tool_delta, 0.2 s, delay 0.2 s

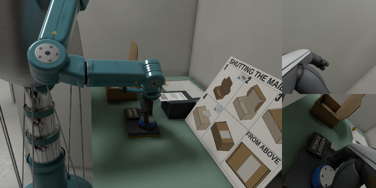R 39 424 741, 2 100 -7, 9 7 99, 49, tips 15 15 124, 21 78 125, 4 79 125. L -387 248 1324, 95 -18 -26, -25 11 -96, 96, tips 15 12 123, 21 -106 124, 4 -106 125. Base. Camera 476, 2 40 92, 100 -4 0

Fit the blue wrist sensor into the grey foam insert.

R501501504500499500485t502518497i499488498m501495499 L500500500 B500500500
